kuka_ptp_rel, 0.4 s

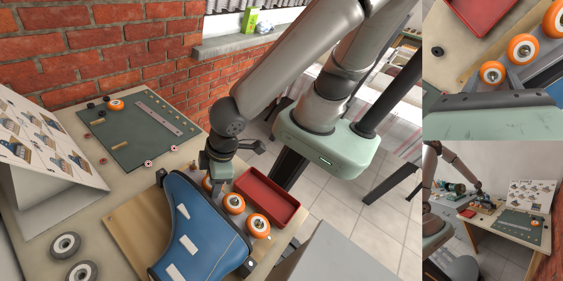R joints -12 34 -26 117 26 34 6, 485 -70 67, 0 0 -100, 61 80 0, 59. Torso joints 525. Base. Camera 761 102 526, -59 -43 -69, -69 71 14

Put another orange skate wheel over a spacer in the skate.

PTP_REL {A1 0.10, A2 0.21, A3 0.12, A4 -0.06, A5 0.11, A6 -0.13, A7 -0.08}
GRIP(68.6)
